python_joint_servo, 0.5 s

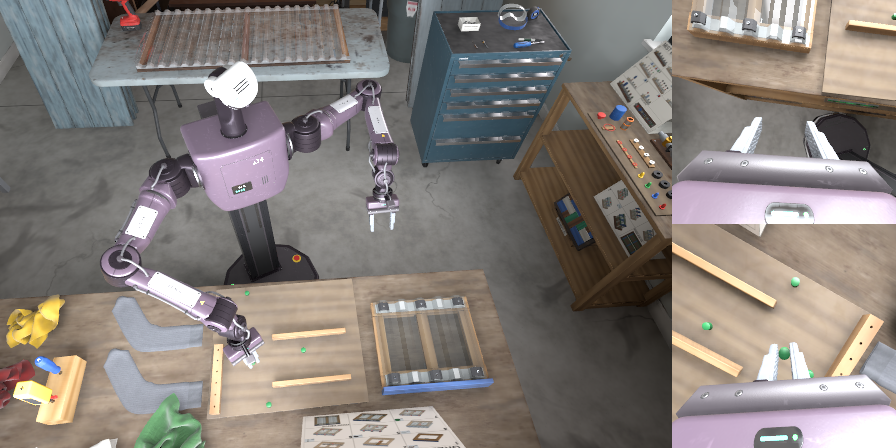R joints 89 42 -110 89 -57 -9 124, 567 -206 100, 25 5 -97, 21 -98 0, 16. L joints 90 111 -95 133 -65 -4 91, 356 388 203, 35 -12 -93, -34 -94 -1, 62. Torso joints 787. Base. Camera 1014 -158 1404, -51 27 -82, 46 89 2
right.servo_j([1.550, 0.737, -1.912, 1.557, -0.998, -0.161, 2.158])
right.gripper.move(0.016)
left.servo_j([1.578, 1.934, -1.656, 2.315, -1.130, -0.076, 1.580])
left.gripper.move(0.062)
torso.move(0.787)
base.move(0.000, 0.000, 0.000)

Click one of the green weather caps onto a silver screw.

right.servo_j([1.568, 0.622, -1.937, 1.649, -0.967, -0.144, 2.008])
right.gripper.move(0.000)
left.servo_j([1.579, 1.935, -1.653, 2.316, -1.132, -0.074, 1.581])
torso.move(0.786)
